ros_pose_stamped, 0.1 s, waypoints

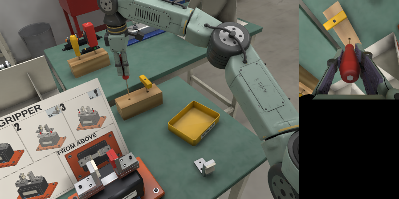R 861 -6 224, 0 1 -100, -72 70 0, 26. Base. Camera 247 363 697, 59 -45 -67, -66 -75 -8
pose: {position: {x: 0.8611, y: -0.0056, z: 0.2239}, orientation: {x: -0.388, y: 0.922, z: 0.003, w: 0.004}}
gripper: {position: 0.0262}
base: {forward: 0.0000, left: 0.0000, turn_left: 0.000}

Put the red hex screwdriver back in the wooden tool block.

pose: {position: {x: 0.8611, y: -0.0058, z: 0.1839}, orientation: {x: -0.388, y: 0.922, z: 0.003, w: 0.004}}
gripper: {position: 0.0169}
base: {forward: -0.0005, left: 0.0004, turn_left: 0.000}
